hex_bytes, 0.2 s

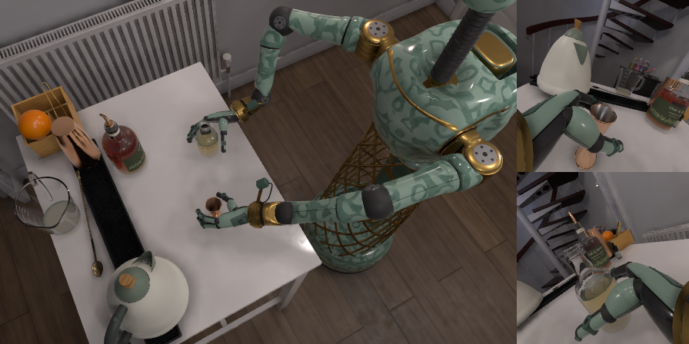R -118 1029 554, -32 26 -91, -94 0 33, 81, tips 13 -10 103, 18 89 104, 3 90 105. L -99 1004 370, -64 44 63, 70 0 71, 54, tips 13 -7 105, 18 -73 106, 4 -73 105. Camera 1084, 2 91 42, 100 -2 0

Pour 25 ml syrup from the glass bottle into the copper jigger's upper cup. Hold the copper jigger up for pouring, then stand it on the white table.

7FF7FF8308008008000008008008008008008008008008008067F1823800800800562800800800800800800800800800
